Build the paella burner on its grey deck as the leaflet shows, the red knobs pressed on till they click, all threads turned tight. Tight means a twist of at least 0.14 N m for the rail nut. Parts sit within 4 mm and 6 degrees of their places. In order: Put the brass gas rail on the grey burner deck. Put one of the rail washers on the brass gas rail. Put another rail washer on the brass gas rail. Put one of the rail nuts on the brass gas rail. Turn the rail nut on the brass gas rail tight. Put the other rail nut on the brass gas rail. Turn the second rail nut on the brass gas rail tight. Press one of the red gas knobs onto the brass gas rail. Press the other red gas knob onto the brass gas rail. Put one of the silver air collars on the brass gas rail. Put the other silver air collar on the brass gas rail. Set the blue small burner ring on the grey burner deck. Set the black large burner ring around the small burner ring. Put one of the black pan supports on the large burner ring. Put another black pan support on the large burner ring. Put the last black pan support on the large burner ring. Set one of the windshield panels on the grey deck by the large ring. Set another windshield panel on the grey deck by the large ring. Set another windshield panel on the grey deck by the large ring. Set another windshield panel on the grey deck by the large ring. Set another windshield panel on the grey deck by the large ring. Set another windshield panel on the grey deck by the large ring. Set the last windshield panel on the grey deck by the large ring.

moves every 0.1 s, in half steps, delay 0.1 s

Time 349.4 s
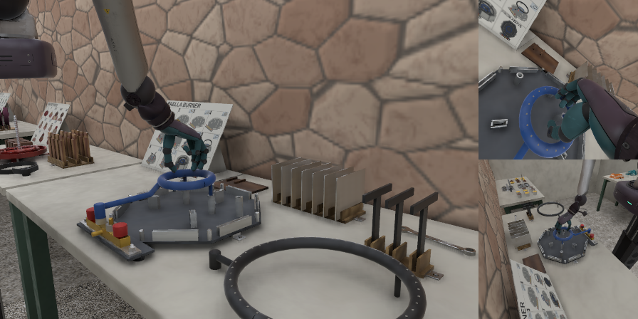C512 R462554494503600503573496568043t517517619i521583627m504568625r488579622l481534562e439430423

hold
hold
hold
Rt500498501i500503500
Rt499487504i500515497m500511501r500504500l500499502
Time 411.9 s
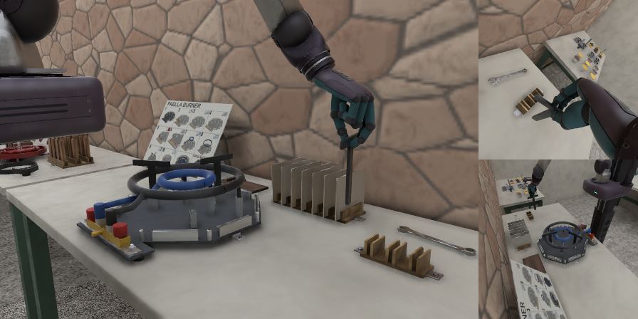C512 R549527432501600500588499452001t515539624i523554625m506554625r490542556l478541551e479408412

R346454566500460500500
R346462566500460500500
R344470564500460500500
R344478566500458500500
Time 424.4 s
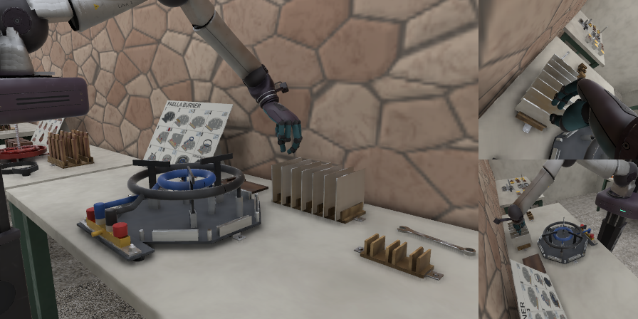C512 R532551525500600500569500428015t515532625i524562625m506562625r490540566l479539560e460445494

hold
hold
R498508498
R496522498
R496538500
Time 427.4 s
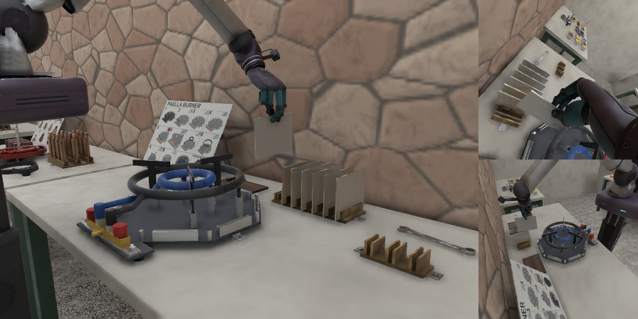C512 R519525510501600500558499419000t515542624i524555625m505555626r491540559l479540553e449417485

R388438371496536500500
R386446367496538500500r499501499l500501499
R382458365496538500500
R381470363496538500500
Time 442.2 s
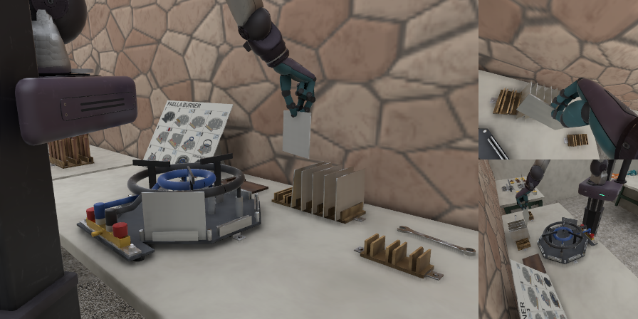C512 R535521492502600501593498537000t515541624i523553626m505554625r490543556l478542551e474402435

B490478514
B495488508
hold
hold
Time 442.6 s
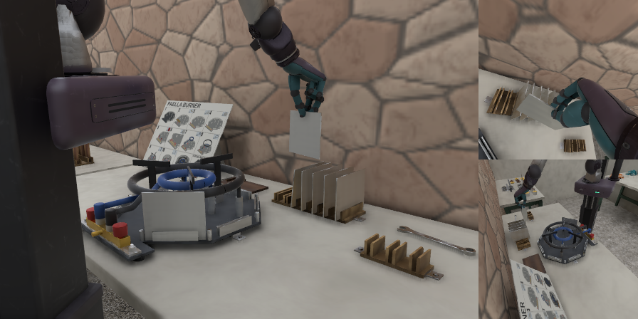C512 R539521490502600501591498541000t515541624i523553626m505554625r490543556l478542551e480402430

hold
hold
hold
hold
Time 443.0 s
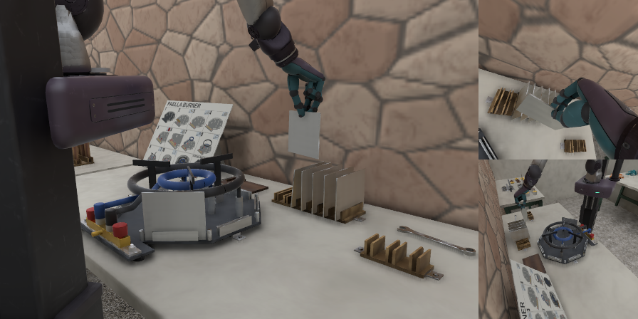C512 R539521491502600501591498541000t515541624i523553626m505554625r490543556l478542551e480402430

Ri498490495
hold
hold
R498494498
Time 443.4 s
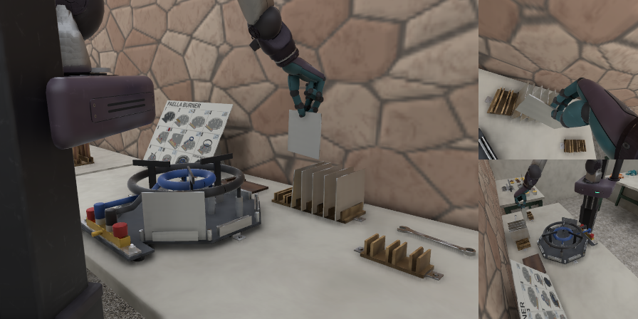C512 R539521491502600501591498541000t514540624i524553625m505554625r490543556l478542551e480402430

R498484496500502500500
R491476493500506500500
R478484482500516500500
R461502470500530498500
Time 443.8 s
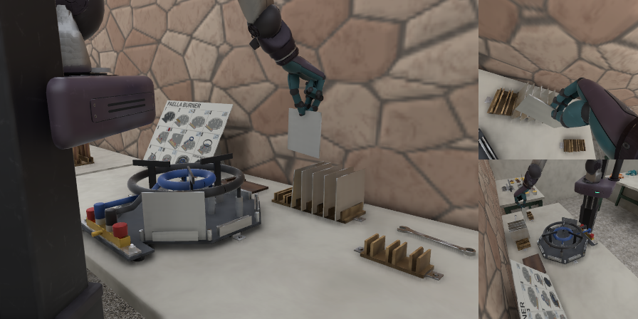C512 R539519491502600501592498540000t514540624i524553625m505554625r490543556l478542551e480401429

R437526452500550498500
R417544436502566496500
R404554423502580496500
R397560416499586494500
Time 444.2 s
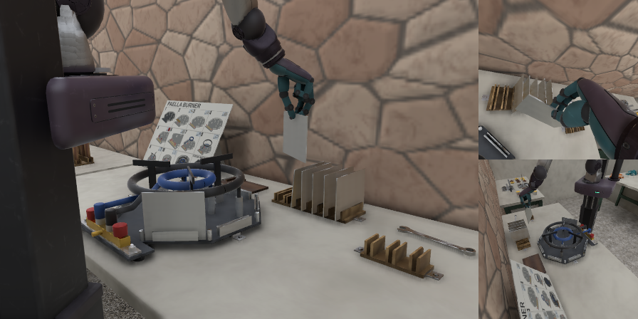C512 R531522485502600500598498519000t514540624i524553625m505554625r490543556l478542551e475400432

R393564415499590494500
R390566413498592496500
R390566413498592496500
R393566415496588496500
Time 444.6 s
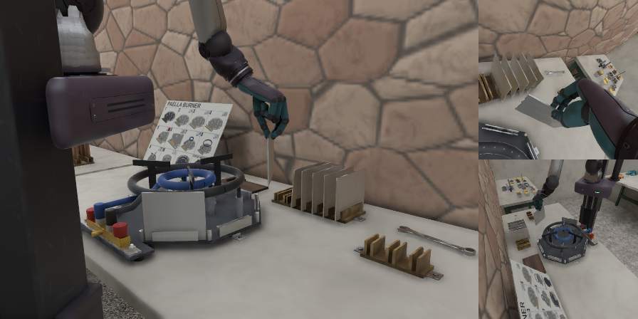C512 R515533472505600499596495472000t514540624i524553625m505554625r490543556l478542551e471403441

R406566425496576498500
R425564439496562498500
R452558459498540500500
R473552477498522500500
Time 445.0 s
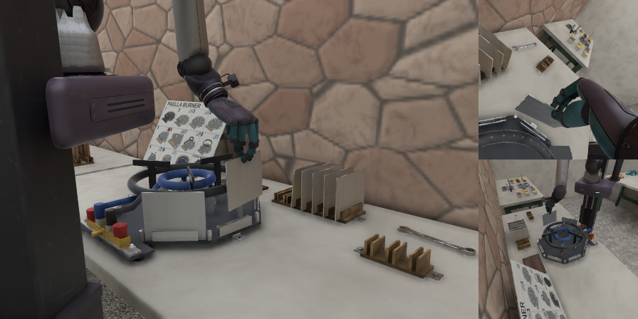C512 R500543460506600496575493434000t514540624i524553625m505554625r490543556l478542551e472410451

R487534489
R495518494
hold
hold
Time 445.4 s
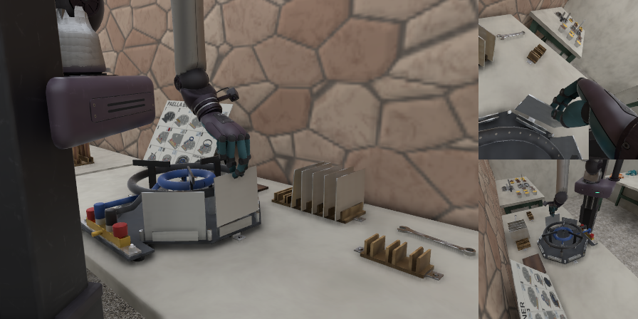C512 R496550458505600495569492428000t514540624i524553625m505554625r490543556l478542551e473416456

R500498498
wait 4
R500498500
hold
hold
hold
R498498500500502502500
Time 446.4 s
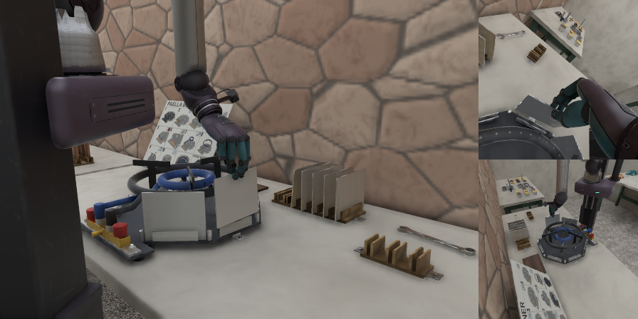C512 R496551458505600494569492428000t514540624i524553625m505554625r490543556l478542551e474416456

R498500502502506502500
R496502504502508504500
R495504507504510504500
R493502507502510504500
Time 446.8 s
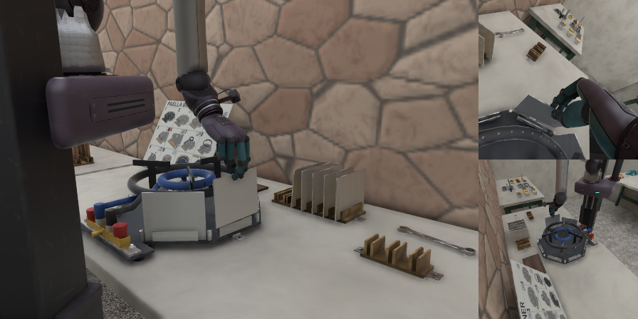C512 R496551458504600495567494426000t514540624i524553625m505554625r490543556l478542551e474416456

R494502505
R496502502502504502500
R498504500
R498508498
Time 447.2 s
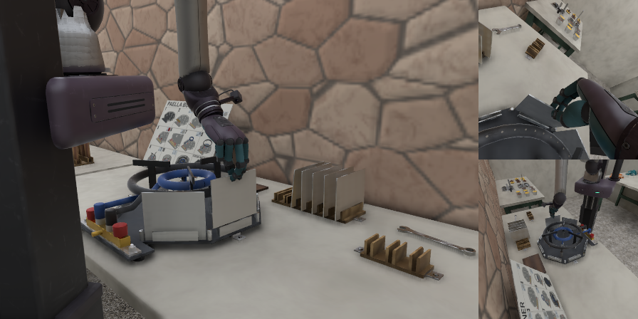C512 R495552459502600496564496423000t514540624i524553625m505554625r490543556l478542551e475417456

R500510498
R500514498
R500516498
R500518498
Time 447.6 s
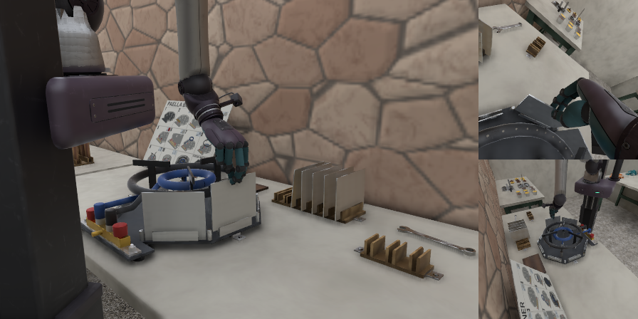C512 R495554459502600497564496423000t514540624i524553625m505554625r490543556l478542551e476419457

R500520498
R500518498
R500514498
R500508498
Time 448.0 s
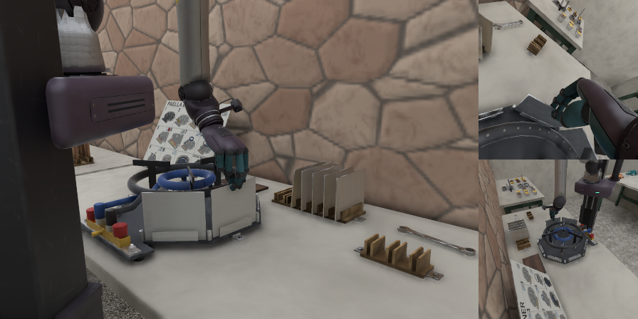C512 R495558459502600497564496423000t514540624i524553625m505554625r490543556l478542551e477422459

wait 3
Rt501509497i499496498m500496498
Rt501500500i500500501m500499500
Rt500498500i500502500m500502500
Rt500496500i500504500m500504500
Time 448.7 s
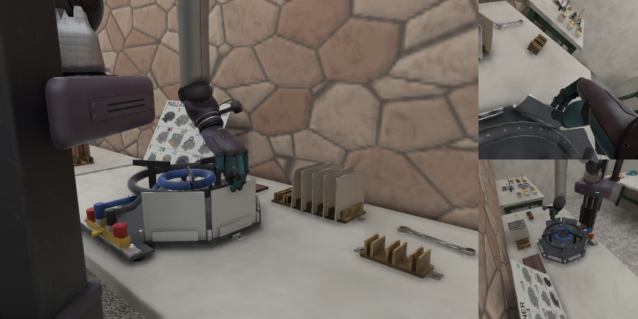C512 R495558459502600497564496423000t515539625i524554625m505555625r490543556l478542551e477422459

R500500498t500493500i501509501m500508500r500499502l500499501
Rt500493500i500507500r500496504l501497503
Rt500496500m501503500r500499505l501498505
Rr500499503
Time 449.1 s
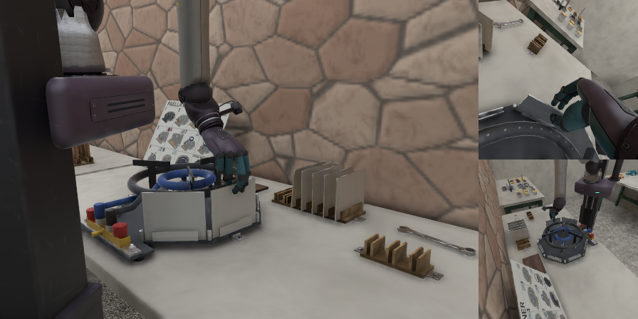C512 R495559459502600497564496423015t514532625i524561625m505562625r490541559l478539553e477423460

R500488498t501500500r500501504
R500470498l500501503
R502452500r500501503
R507442505r500500502l500500502
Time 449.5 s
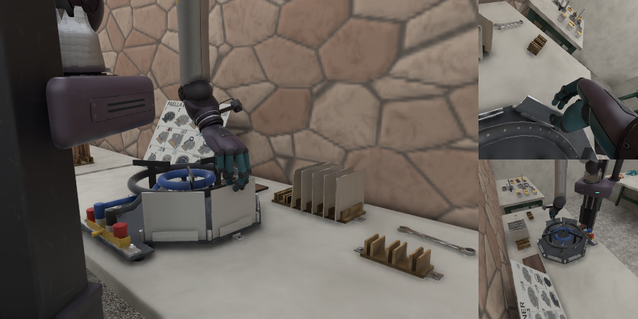C512 R495557459502600497564496423015t515531625i524562625m506562625r490542563l478540557e476422459

R523448524
R547462547500498500500r500499501
R574476577500498502500r500499501l501500501
R595482599502496502500
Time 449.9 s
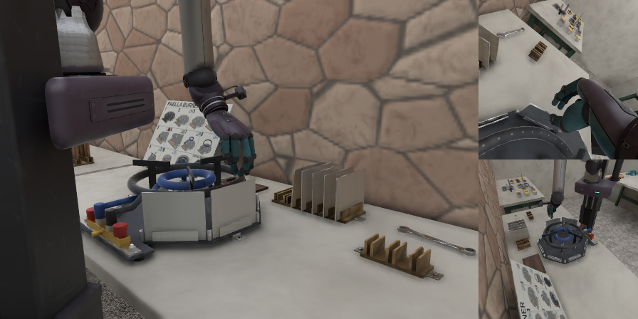C512 R499549464502600497564496423015t515531625i524562625m506562625r490541565l478540559e476416454

R608486614502496502500r500499501
R615484619504496502500
R617484623504494502500
R619484622
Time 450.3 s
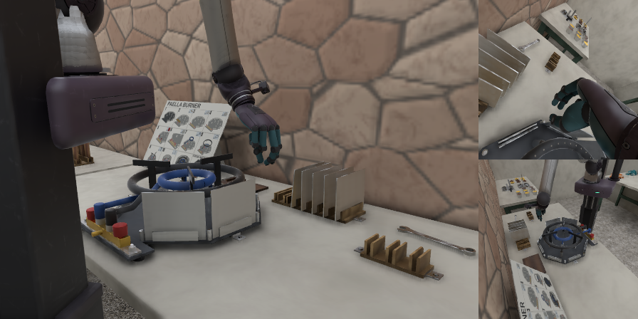C512 R516547482501600498566498425015t515531625i524562625m506562625r490540566l479540559e482422455

R617484621504494500500
R615486619
R601490606504496500500
R585498588502496500500
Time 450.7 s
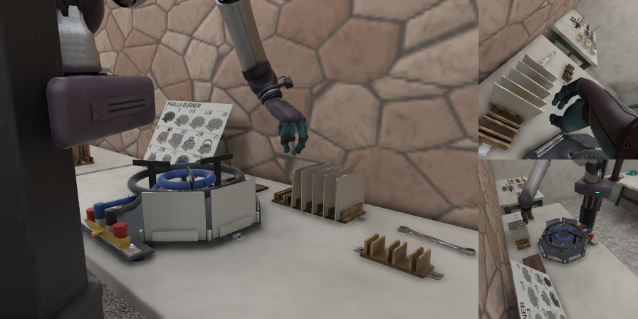C512 R534546502500600499568499426015t515531625i524562625m506562625r490540566l479540559e488433458

R561512562
R534530537502498500500
R516534516
R505524506
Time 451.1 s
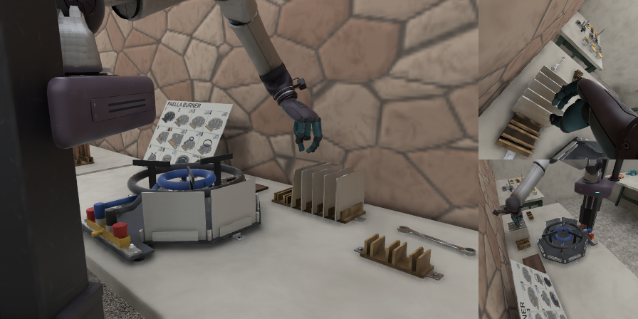C512 R544548511500600499569500427015t515531625i524562625m506562625r490540566l479540559e490447463

hold
hold
hold
hold
R503508494
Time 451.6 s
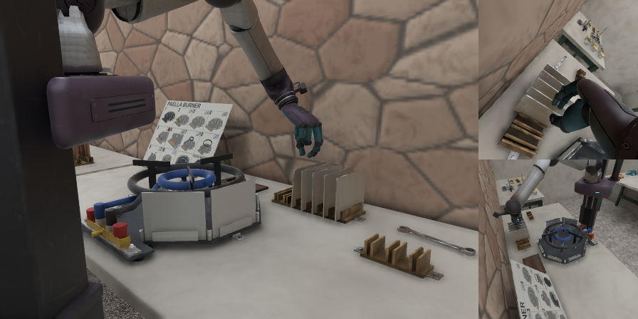C512 R545551512500600500569500427015t515531625i524562625m506562625r490540566l479540559e491450464

R507520489
R509538489e499528506
R507548489
R503548494
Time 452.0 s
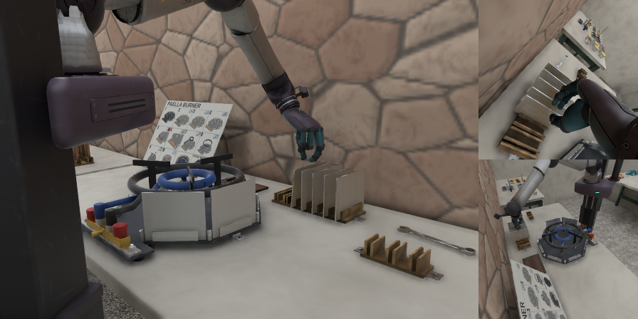C512 R546555511500600500569500427015t515531625i524562625m506562625r490540566l479540559e491452464

R500538496
R500522498
R500510498
Rm500501501
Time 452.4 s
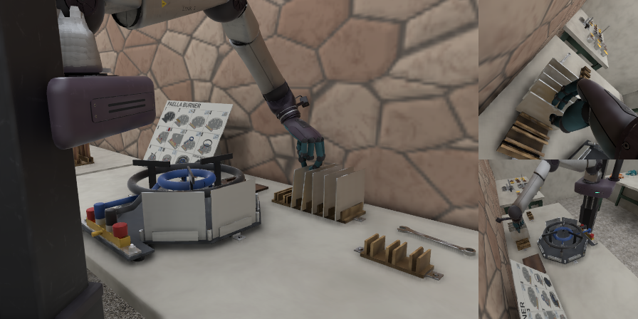C512 R546561511500600500569500427015t515531625i524562625m506561625r490540566l479540559e491457465

Rm500502501
hold
hold
Rm500503501
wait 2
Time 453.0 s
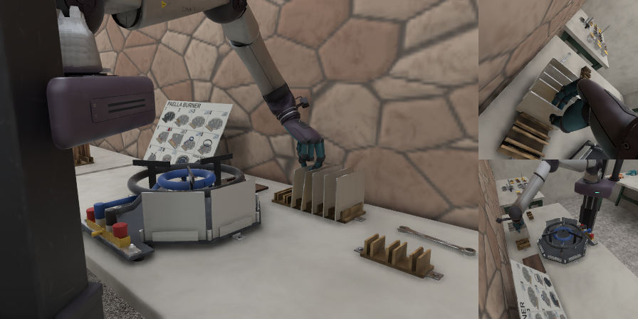C512 R546561511500600500569500427015t515531625i524562625m506561625r490540566l479540559e491458465

Rt500506500i500497501m500496501
hold
Rt500506500i500495500m500495500
Rt500505500i500493500m500494500
Rt500505500i500494500m500494500
